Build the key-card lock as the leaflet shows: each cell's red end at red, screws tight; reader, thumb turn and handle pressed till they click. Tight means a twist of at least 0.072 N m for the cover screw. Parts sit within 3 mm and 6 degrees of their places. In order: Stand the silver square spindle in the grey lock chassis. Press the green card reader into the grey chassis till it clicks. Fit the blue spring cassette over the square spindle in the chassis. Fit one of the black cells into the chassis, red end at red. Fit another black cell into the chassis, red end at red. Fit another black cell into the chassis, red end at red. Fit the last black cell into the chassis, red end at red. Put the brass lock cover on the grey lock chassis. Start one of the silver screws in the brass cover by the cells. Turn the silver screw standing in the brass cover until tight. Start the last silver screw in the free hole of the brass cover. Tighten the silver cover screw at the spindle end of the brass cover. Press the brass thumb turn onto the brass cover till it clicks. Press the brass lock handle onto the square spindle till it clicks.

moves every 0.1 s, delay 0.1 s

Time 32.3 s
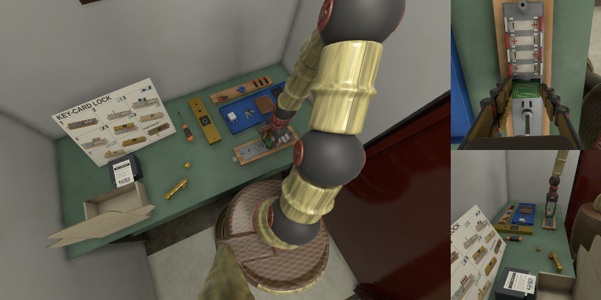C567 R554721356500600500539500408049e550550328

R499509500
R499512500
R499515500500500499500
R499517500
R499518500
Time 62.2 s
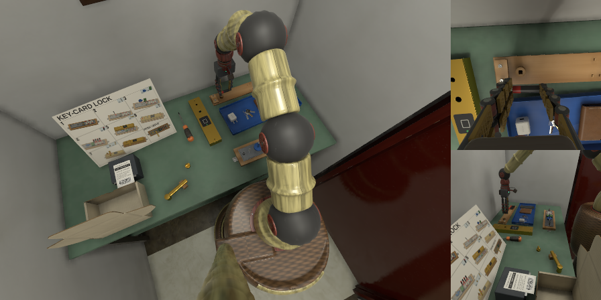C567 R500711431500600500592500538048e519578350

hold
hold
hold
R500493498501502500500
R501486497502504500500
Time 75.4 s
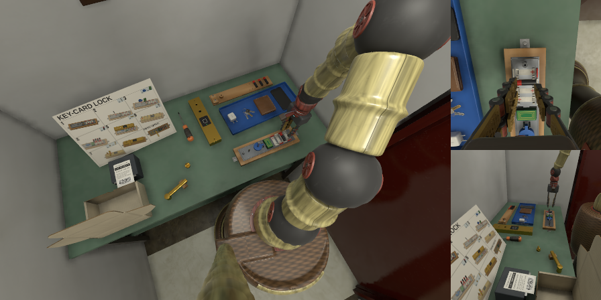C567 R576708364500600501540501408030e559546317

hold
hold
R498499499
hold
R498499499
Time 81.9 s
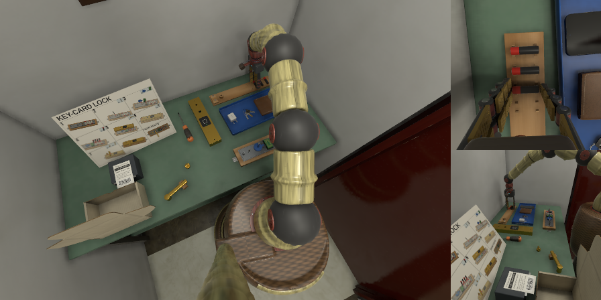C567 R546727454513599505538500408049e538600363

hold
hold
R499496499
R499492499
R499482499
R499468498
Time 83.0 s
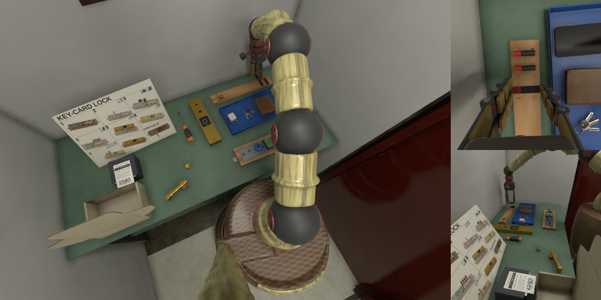C567 R546711454513599505538500408049e538590359

hold
R499498499
R499495498
R499490498
R500483494502500501500
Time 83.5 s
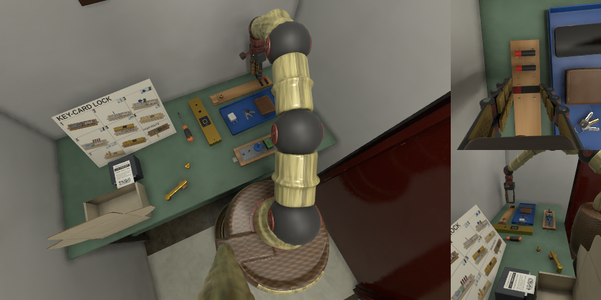C567 R546710454513599505539500408049e538589359

R502475487505500502500
R504473476509499503500
R506480464513499505500
R508491455514499506500
R510498450514499505500
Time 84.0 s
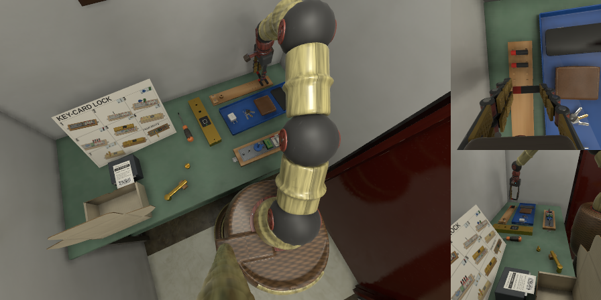C567 R548700443507597521539517410049e540571347

R510503449511499504500
R510504448506500502500
R511502447
R510501446
R510500446497500499500
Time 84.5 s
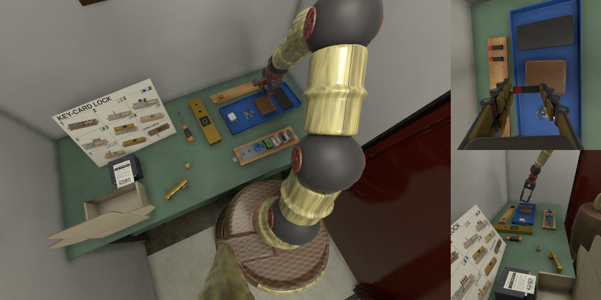C567 R553701417502594535539531413049e545554329

R510500446495500499500
R510500446493500499500
R510500446492500499500
R509499446490500500500
R509498445486500500500
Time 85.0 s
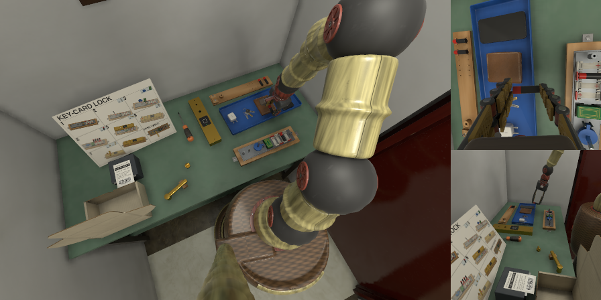C567 R558702389503596526540523411049e548546316

R509498447485500501500
R508502452485501501500
R507509459487501501500
R505516470491500501500
R504520480494500500500
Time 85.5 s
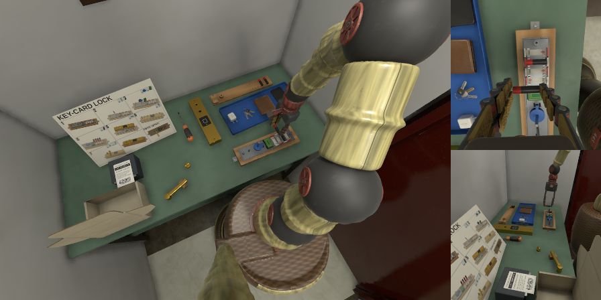C567 R563704364501600504539503408049e551543311

R502520488
R500516494498500500500
R499511498
R499506500
R499502500
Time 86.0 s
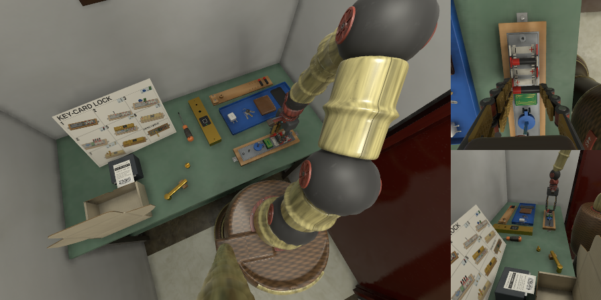C567 R564713359500600499539499408049e553548316

hold
R499499499501500500500
hold
R499499500
hold
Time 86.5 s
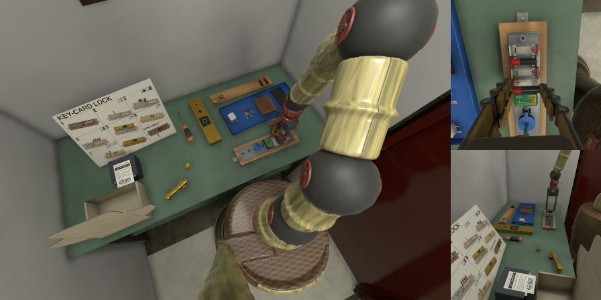C567 R564713359500600500539500408049e553548317

hold
R498499501
hold
hold
R499500500
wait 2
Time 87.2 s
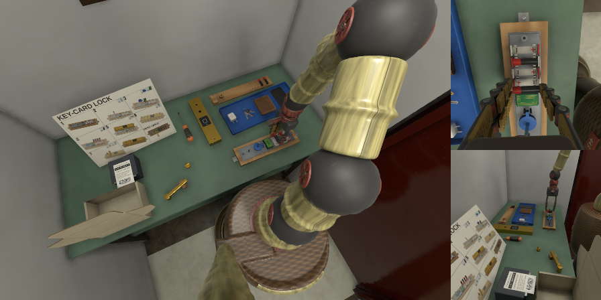C567 R564713360500600500539500408049e553548317

R499502499
R499506499
R499511499
R499515499
R499514499
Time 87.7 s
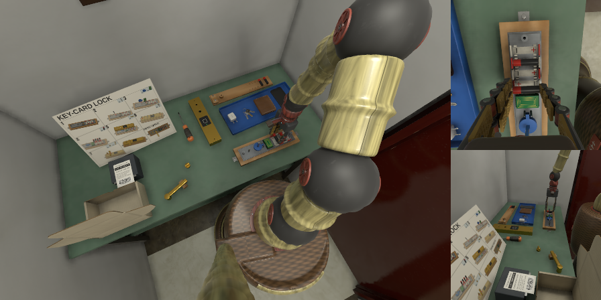C567 R564716360500600500539500408049e553550319

R499510500
R499506500
R499504499
R499503499
hold
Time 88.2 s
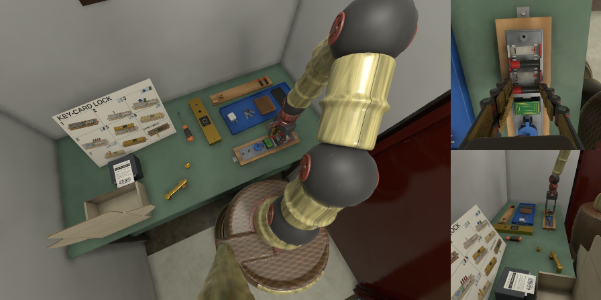C567 R564721360500600500539500408049e554553323

hold
R499502500500500500510
R499502500500500500507
hold
hold
hold
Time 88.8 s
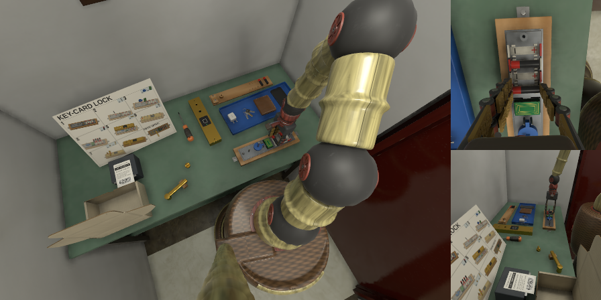C567 R564721360500600500539500408052e554554323

hold
R499500499
R499497499
R499494500
R500491501
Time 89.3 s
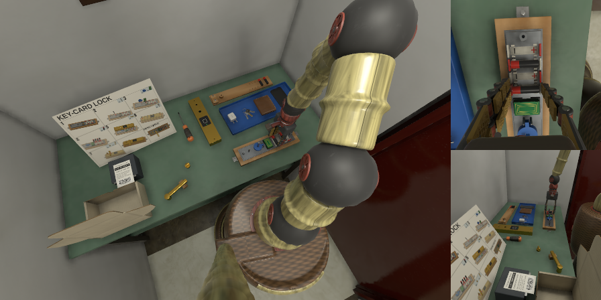C567 R564721359500600500539500408056e554554323

R501490500
R502493500
R501496500
hold
hold
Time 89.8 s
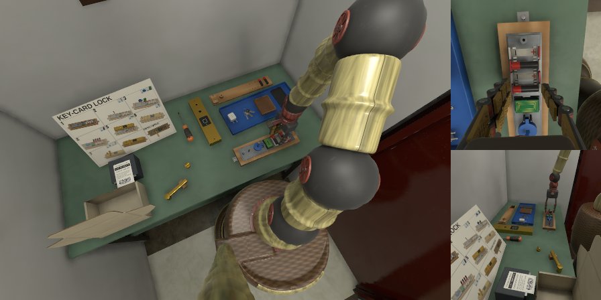C567 R565717360500600500539500408056e554551320

hold
hold
hold
R499499499
hold
hold
R499499499500500499475
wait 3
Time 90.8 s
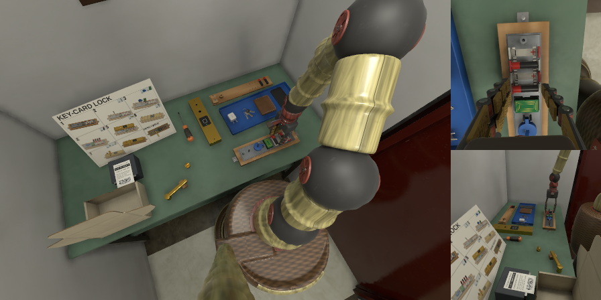C567 R565717360501600500539500408056e554551320

hold
hold
hold
hold
hold
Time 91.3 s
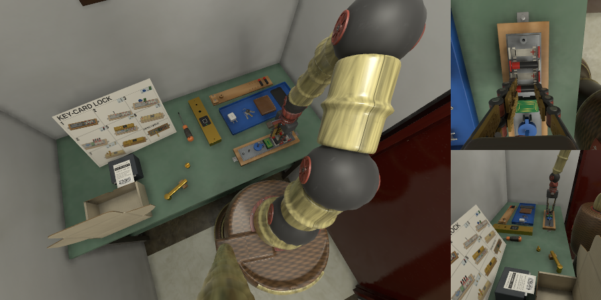C567 R565717360501600500539500408031e554551320

R499502500
R499505500
R499509499
R499511499
R499511499
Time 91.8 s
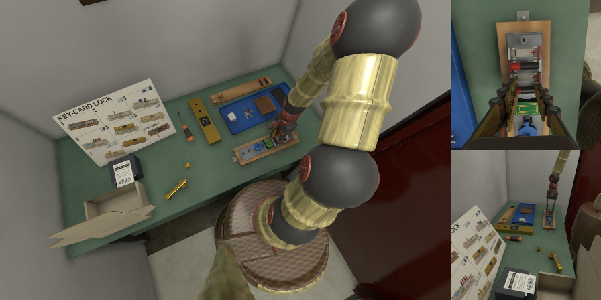C567 R565720360500600500539500408031e554553322

R500511499500500500500
R500506499
R499499499
R499485499
R499470499
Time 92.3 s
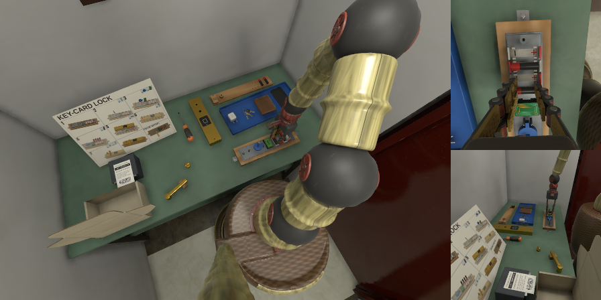C567 R565720360500600500539500408031e555553322

R498467499
R498475497
R499487498
hold
R499500500
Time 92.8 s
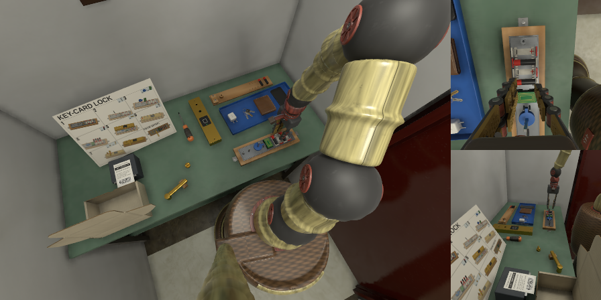C567 R565708360500600500539500408031e553545313

hold
R498499500500500500532
R499494500
R499489501
R499480508502500500500
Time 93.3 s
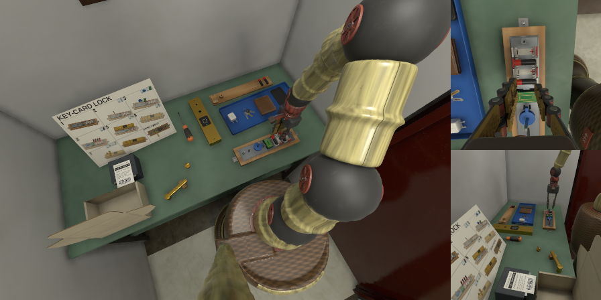C567 R565706360500600500539500408032e552545312

R498474517504500499500
R498478534509500498500
R497490547513500498500
R498501555515499498500
R498506558515499498500
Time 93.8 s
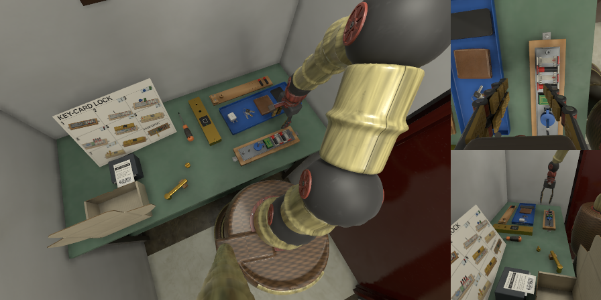C567 R565698376503599515539512409063e550541309

R498507558513500498500
R497505557511500499500
R496503557508500499500
R496501557506500500500
R496500557504499500500
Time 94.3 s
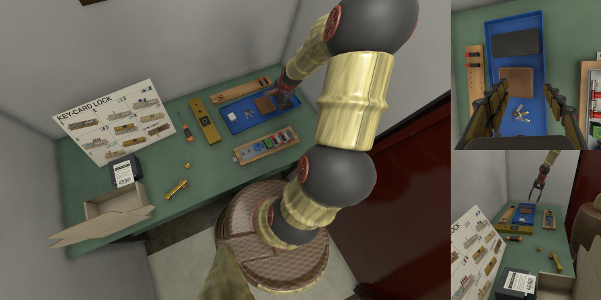C567 R564701406505595532540527412063e550549321

R497500556503499500500
R497499556
R496498555499500501500
R496497554494500501500
R496497553488499502500
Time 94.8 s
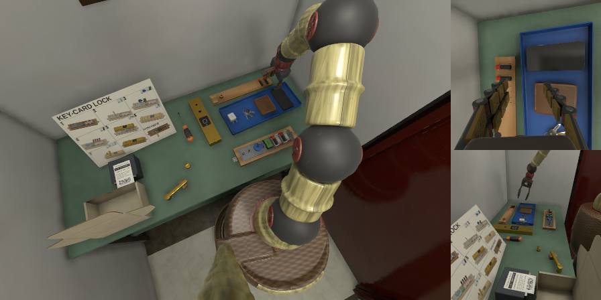C567 R564701435504595532540528413063e550561336

R497499548485499502500
R498502541485500502500
R498509532487500501500
R497515525490500501500
R497519516493500500500
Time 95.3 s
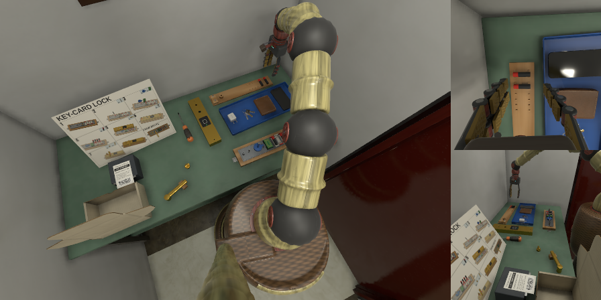C567 R563704457501600506540505409063e551585356

R498519509496500500500
R499515503
R500510500
R500504499
R499501498500500500500
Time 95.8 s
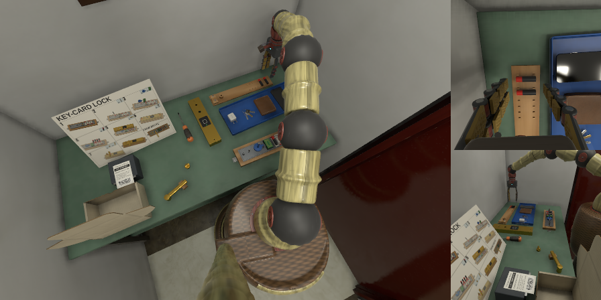C567 R563712461500600500540500408063e551602363

hold
hold
R499499499
hold
R499498498
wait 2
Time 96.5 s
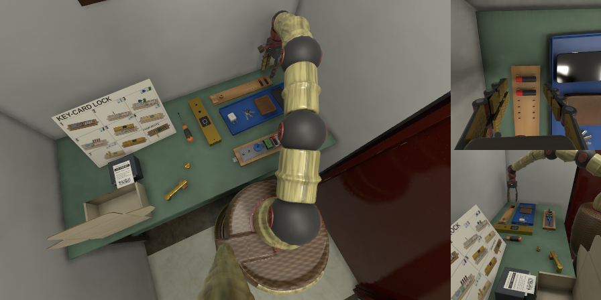C567 R563713461500600500540500408063e551603364

hold
R500502498
R500507498
R499514499
R499518499500501500500
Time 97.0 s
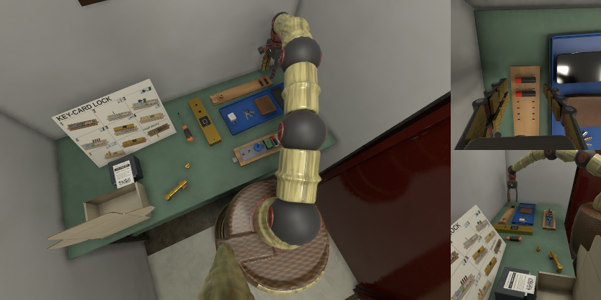C567 R563715461500600500540500408063e551603364

R499522499
R499523498501501500500
R499519498
R499512498
R499507498500500500500
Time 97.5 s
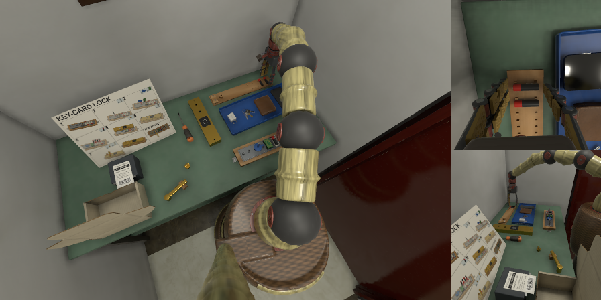C567 R563726461500600500539500408063e551610365

R499503499
hold
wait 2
R499499498500500500482
hold
hold
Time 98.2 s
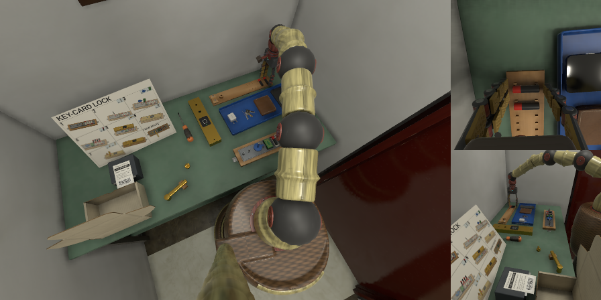C567 R563728461500600500539500408063e551612366

hold
hold
hold
hold
hold
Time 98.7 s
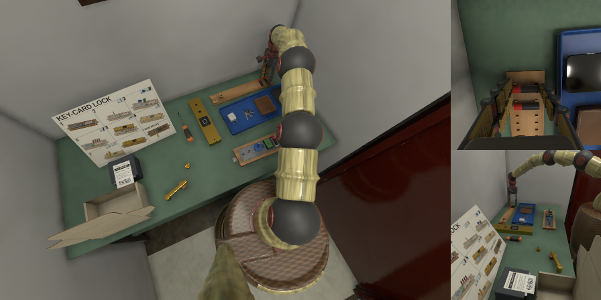C567 R563728461500600500539500408048e551612366

R499496498
R499492498
R499481499
R499467499
R499461499
R499466497
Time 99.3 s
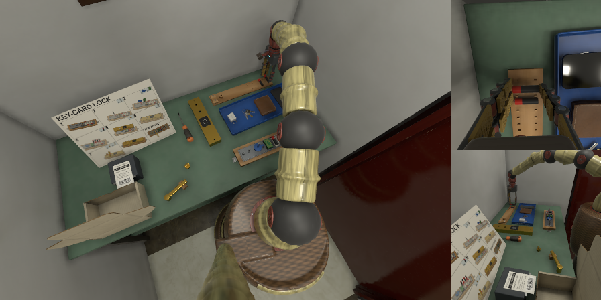C567 R563721461500600500539500408048e551607364

R499479497
hold
R499498499
hold
hold
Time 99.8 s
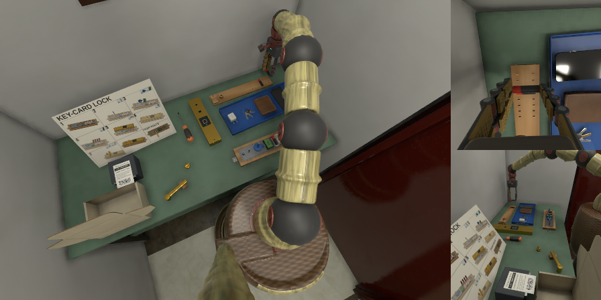C567 R563711461500600500539500408048e551602363

R499498498
hold
R500495499500498500500
R500491498501496500500
R499485496502492499500
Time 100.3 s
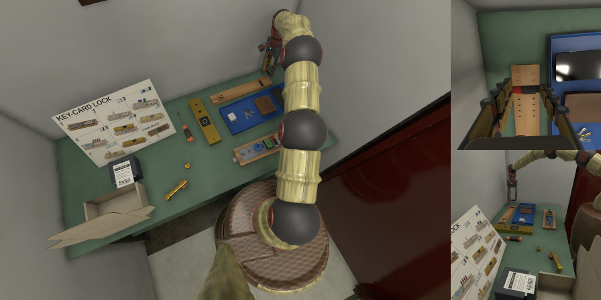C567 R563711461500600500540500408048e551602363

R499480492503488499500
R499478486505485499500
R501480481507483498500
R501486478508483497500
R501492477509483497500
